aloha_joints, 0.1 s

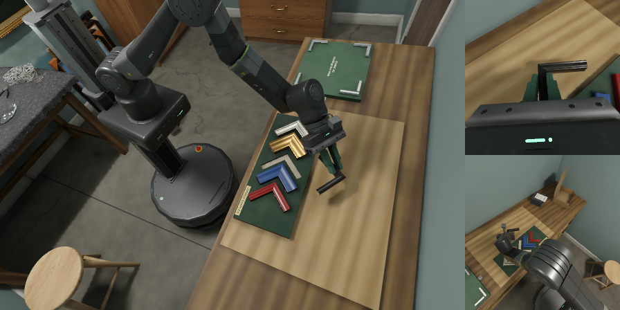R joints -15 64 76 -79 31 -72, 786 66 923, 60 -37 -71, -45 -89 8, 15. Torso joints 533. Base. Camera 834 -325 1599, -42 36 -83, 83 53 -19
[-0.264, 1.114, 1.319, -1.384, 0.546, -1.251, 0.13, 0.533, 0.000, 0.000, 0.000]

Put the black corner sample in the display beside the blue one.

[-0.234, 1.062, 1.395, -1.391, 0.428, -1.375, 0.00, 0.533, 0.000, 0.000, 0.000]
